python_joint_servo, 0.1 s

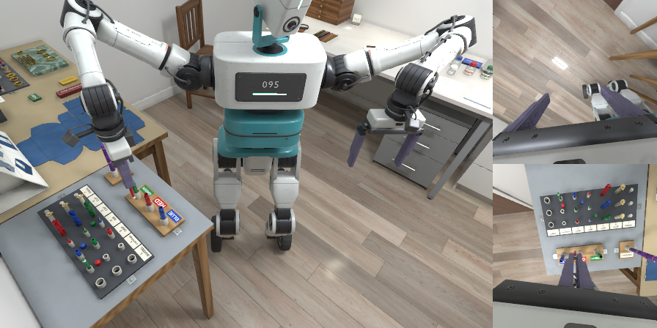R joints -4 123 3 116 -61 74 -96, 360 -398 201, 2 0 -100, -86 -50 -1, 7. L joints -17 120 35 126 122 -85 48, 327 295 241, 0 0 -100, 0 -100 0, 128. Torso joints 340. Base. Camera 919 -120 831, -70 6 -71, 4 100 4
right.servo_j([-0.076, 2.140, 0.049, 2.028, -1.072, 1.285, -1.672])
right.gripper.move(0.007)
left.servo_j([-0.294, 2.087, 0.603, 2.197, 2.121, -1.483, 0.834])
left.gripper.move(0.128)
torso.move(0.340)
base.move(0.000, 0.000, 0.000)

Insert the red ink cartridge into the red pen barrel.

right.servo_j([0.059, 2.119, -0.039, 2.157, -1.087, 1.297, -1.605])
right.gripper.move(0.000)
left.servo_j([-0.294, 2.089, 0.604, 2.195, 2.121, -1.482, 0.833])
